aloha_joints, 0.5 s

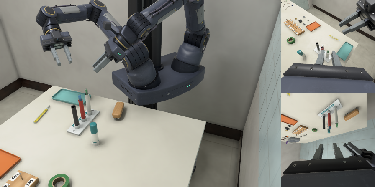R joints 4 -67 -52 104 -13 73 -69, 60 -524 243, 83 -6 -56, 4 100 -4, 34. L joints -68 55 10 70 24 36 129, 152 -433 228, -25 -71 -66, -94 33 0, 24. Torso joints 436. Camera 933 -759 659, -69 47 -56, 56 83 -1
[-1.195, 0.962, 0.168, 1.230, 0.425, 0.622, 2.243, 0.22, 0.065, -1.168, -0.908, 1.811, -0.234, 1.268, -1.197, 0.31, 0.436]

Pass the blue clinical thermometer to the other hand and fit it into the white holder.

done
